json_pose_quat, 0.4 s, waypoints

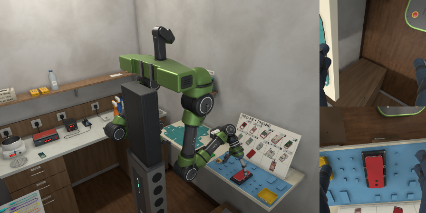R 329 -289 1033, 0 0 -100, -3 100 0, 126, tips 0 -75 145, 12 74 147, -12 74 146. L 159 232 951, 45 6 -89, -88 -13 -45, 126, tips 0 75 145, 12 -74 147, -12 -74 147. Base. Camera -588 -930 1931, 49 77 -41, 83 -56 -6
{"right": {"position": [0.329, -0.289, 1.033], "rotation": [0.002, -0.016, 1.000, 0.001], "gripper": 0.126, "thumb": [0.000, -0.075, 0.145], "index": [0.012, 0.074, 0.147], "middle": [-0.012, 0.074, 0.146]}, "left": {"position": [0.159, 0.232, 0.951], "rotation": [0.176, -0.735, 0.637, -0.152], "gripper": 0.126, "thumb": [0.000, 0.075, 0.145], "index": [0.012, -0.074, 0.147], "middle": [-0.012, -0.074, 0.147]}, "base": [0.000, 0.000, 0.000]}

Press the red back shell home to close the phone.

{"done": true}
